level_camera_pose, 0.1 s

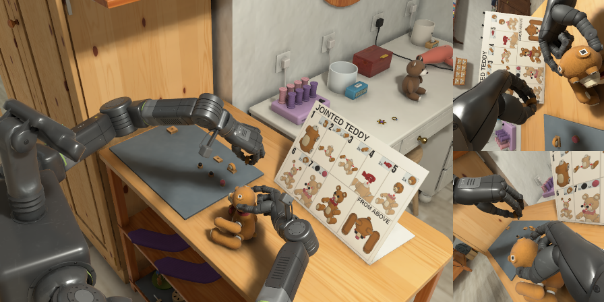R 49 881 942, -86 27 44, 46 1 89, 37, tips 15 13 125, 16 85 126, 6 45 63, -10 43 56, -22 41 51. L 55 829 1055, 5 90 43, -97 -7 24, 7, tips 15 -36 124, 24 -57 126, 6 -57 125, -10 -43 56, -22 -42 51. Base. Camera 1028, 0 61 80, 100 1 0
R512720485414527544546501589037t500500500i500500500m500500500r500500500l500500500 L514707514505590543403493524007t500500500i500500500m500500500r500500500l500500500 B500500500

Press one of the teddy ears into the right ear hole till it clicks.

R512720485414527544546501589021t505546485i504453485m500499500 L516705503511594533408497538000t503480492i498512496m499509496l501501501
